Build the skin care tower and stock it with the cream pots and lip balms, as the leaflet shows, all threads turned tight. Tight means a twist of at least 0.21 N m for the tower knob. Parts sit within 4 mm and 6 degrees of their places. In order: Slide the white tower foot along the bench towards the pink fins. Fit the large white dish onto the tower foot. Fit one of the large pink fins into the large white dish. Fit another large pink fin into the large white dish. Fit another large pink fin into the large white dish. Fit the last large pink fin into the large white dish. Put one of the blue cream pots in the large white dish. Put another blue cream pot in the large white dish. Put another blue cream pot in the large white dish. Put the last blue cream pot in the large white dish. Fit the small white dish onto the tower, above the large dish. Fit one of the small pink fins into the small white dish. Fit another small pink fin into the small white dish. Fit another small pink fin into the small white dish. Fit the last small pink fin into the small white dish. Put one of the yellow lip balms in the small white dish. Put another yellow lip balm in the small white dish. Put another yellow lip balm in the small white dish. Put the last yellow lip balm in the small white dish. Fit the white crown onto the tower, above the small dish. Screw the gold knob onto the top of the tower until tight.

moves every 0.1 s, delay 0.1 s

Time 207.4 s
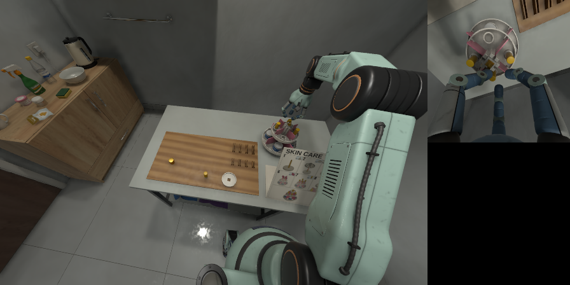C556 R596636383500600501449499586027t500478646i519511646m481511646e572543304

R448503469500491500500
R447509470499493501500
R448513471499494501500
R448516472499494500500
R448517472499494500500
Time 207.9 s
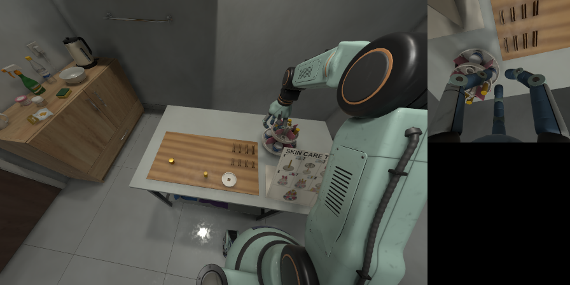C556 R567638366500600501435499576027t500478646i519511646m481511646e558528293

R448518472500494501500
R448519472500494501500
R449520473500494500500
R448521473499494500500
R449522473499494501500
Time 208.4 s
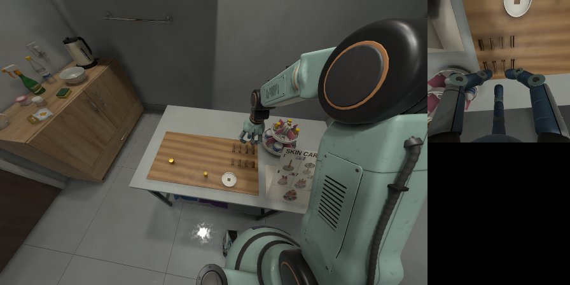C556 R539648350500600501427500568027t500478646i519511646m481511646e546525289

R450522472500493501500
R450523472500493501500
R450523472500493501500
R450525472500493500500
R451525473500494500500
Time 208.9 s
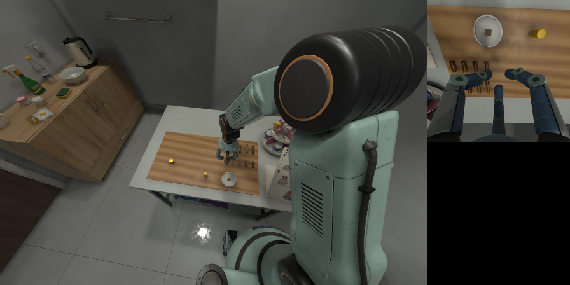C556 R511661335500600501419500558027t500478646i519511646m481511646e531527289

R456524476500495501500
R463522480500496501500
R473517486499497501500
R483512491
R493506496
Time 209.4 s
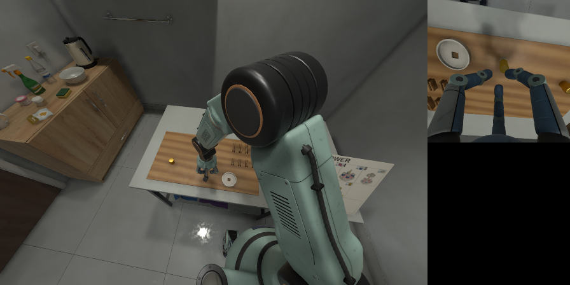C556 R489673323500600500414500551027t500478646i519511646m481511646e515534290

R498502499
hold
hold
hold
R500507500t500496500i503502500m497502500
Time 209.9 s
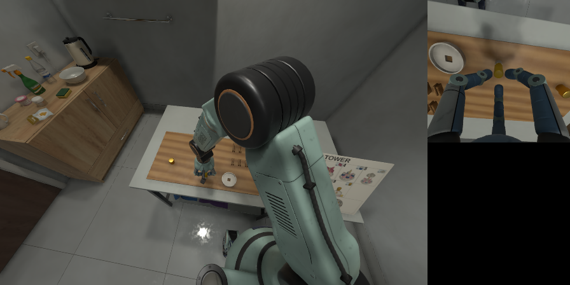C556 R487675322500600500414500551027t500478646i519511646m481511646e514535290

R500513499
R500515500
R500512500
R500507500
hold
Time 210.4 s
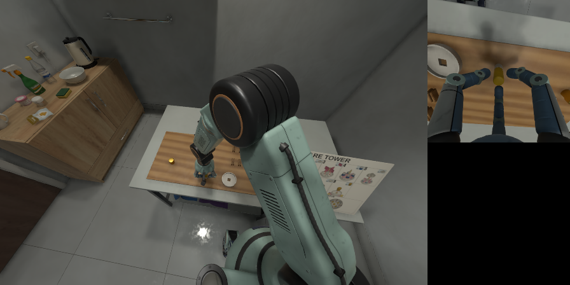C556 R487681322500600500414500551034t500475646i522512646m479513646e512539293

hold
Rt500504500i496498500m504497500
hold
Rt500504500i496498500
Rt500504500i496498500m504498500
Rt500504500i496498500m504498500
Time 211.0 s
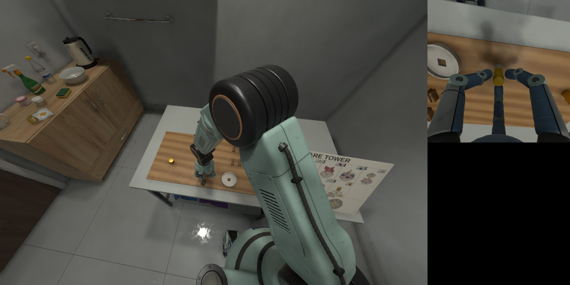C556 R487681322500600500414500551026t500479646i518510646m482510646e512540293

Rt500504500i496498500m504498500
Rt500504500i496497500m504498500
Rt500504500i496497500m504498500
Rt500501500i498499499m502499499
Rt500504497i494497496m506496496
Rt500506497i492495495m508495495
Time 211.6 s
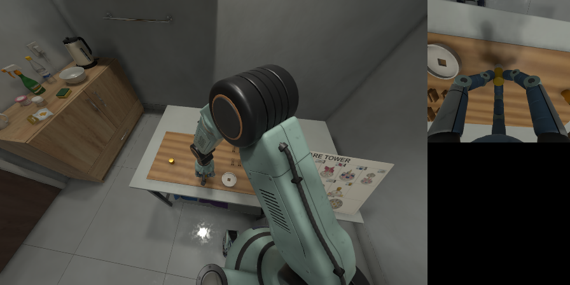C556 R487680322500600500414500551017t500483647i514508647m486508647e512540293

hold
hold
R500495500
R501490500
R504490501500499500500
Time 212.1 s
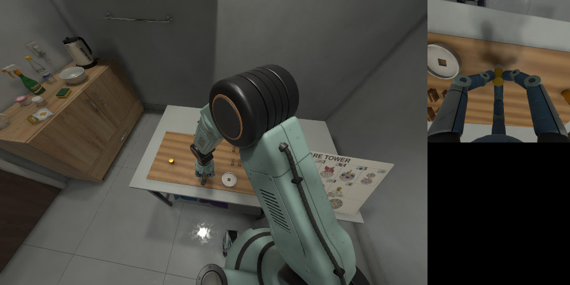C556 R487680322500600500414500551016t500483646i514508646m487508646e512539293

R510492504
R521488510500498500500
R533483514500496500500
R544479518500494500500
R551476521500494500500
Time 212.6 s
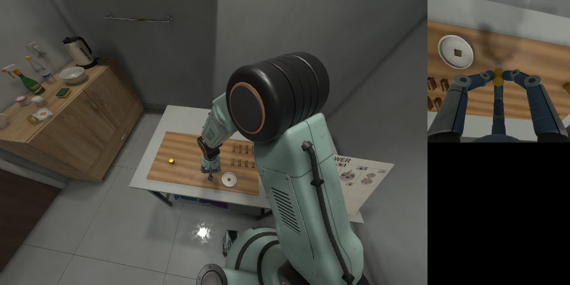C556 R496673326499600500412499547016t500483646i514508646m487508646e520534292

R554474522500494499500
R554474522500493499500
R554475523500493499500
R554476523500493499500
R555475523500493499500
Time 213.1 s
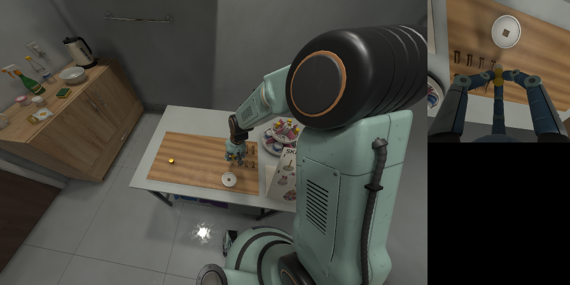C556 R525660337499600500407499536016t500483646i514508646m487508646e539526289

R555475522500493499500
R555477522500493499500
R556479522500492499500
R555484523500489499500
R557489525500484499500
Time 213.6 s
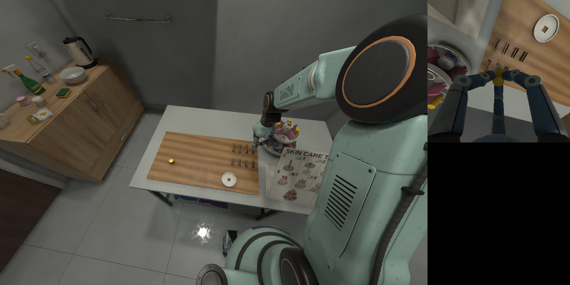C556 R555647350499600500403499523016t500483646i514508646m487508646e553523288

R557495527500480499500
R556500527500477499500
R552505526500478499500
R544509521501483499500
R532510514501490499500
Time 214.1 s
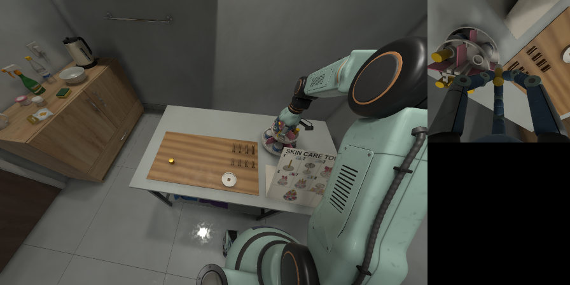C556 R585644364500600499401500486016t500483646i514508646m487508646e567532296

R520509508501495499500
R509506504
hold
hold
hold
